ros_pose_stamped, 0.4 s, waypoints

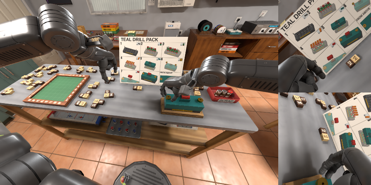R 463 -7 57, 1 -1 -100, 53 85 0, 33, tips 15 23 124, 24 71 125, 6 71 125, -10 40 66, -21 39 60. L 420 263 171, 0 0 -100, -100 0 0, 39, tips 15 -9 124, 15 -84 125, 7 -43 74, -10 -40 66, -22 -39 60. Base. Head 18 40. Camera 133 28 417, 64 24 -73, 31 -95 -4
right_pose: {position: {x: 0.4635, y: -0.0066, z: 0.0573}, orientation: {x: 0.277, y: 0.961, z: -0.003, w: 0.005}}
right_gripper: {position: 0.0325}
right_thumb: {thumb_x: 0.0152, thumb_y: 0.0230, thumb_z: 0.1244}
right_index: {index_x: 0.0235, index_y: 0.0705, index_z: 0.1255}
right_middle: {middle_x: 0.0058, middle_y: 0.0706, middle_z: 0.1252}
right_ring: {ring_x: -0.0097, ring_y: 0.0402, ring_z: 0.0659}
right_little: {little_x: -0.0211, little_y: 0.0387, little_z: 0.0598}
left_pose: {position: {x: 0.4202, y: 0.2627, z: 0.1705}, orientation: {x: 0.707, y: -0.708, z: 0.000, w: 0.001}}
left_gripper: {position: 0.0388}
left_thumb: {thumb_x: 0.0149, thumb_y: -0.0095, thumb_z: 0.1245}
left_index: {index_x: 0.0150, index_y: -0.0835, index_z: 0.1252}
left_middle: {middle_x: 0.0066, middle_y: -0.0431, middle_z: 0.0736}
left_ring: {ring_x: -0.0102, ring_y: -0.0401, ring_z: 0.0658}
left_little: {little_x: -0.0216, little_y: -0.0386, little_z: 0.0598}
base: {forward: 0.0000, left: 0.0000, turn_left: 0.000}
head: {pan: 0.314, tilt: 0.700}

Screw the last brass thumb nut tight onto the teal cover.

right_pose: {position: {x: 0.4649, y: -0.0076, z: 0.0565}, orientation: {x: -0.072, y: 0.997, z: -0.003, w: 0.001}}
right_gripper: {position: 0.0324}
right_thumb: {thumb_x: 0.0154, thumb_y: 0.0231, thumb_z: 0.1245}
right_index: {index_x: 0.0241, index_y: 0.0712, index_z: 0.1252}
right_middle: {middle_x: 0.0057, middle_y: 0.0713, middle_z: 0.1246}
right_ring: {ring_x: -0.0098, ring_y: 0.0402, ring_z: 0.0657}
right_little: {little_x: -0.0208, little_y: 0.0387, little_z: 0.0598}
left_pose: {position: {x: 0.4206, y: 0.2622, z: 0.1706}, orientation: {x: 0.706, y: -0.708, z: -0.001, w: 0.000}}
left_gripper: {position: 0.0392}
left_thumb: {thumb_x: 0.0149, thumb_y: -0.0099, thumb_z: 0.1245}
left_index: {index_x: 0.0150, index_y: -0.0829, index_z: 0.1252}
left_middle: {middle_x: 0.0066, middle_y: -0.0436, middle_z: 0.0734}
left_ring: {ring_x: -0.0103, ring_y: -0.0401, ring_z: 0.0657}
left_little: {little_x: -0.0214, little_y: -0.0386, little_z: 0.0599}
base: {forward: 0.0001, left: 0.0000, turn_left: 0.000}
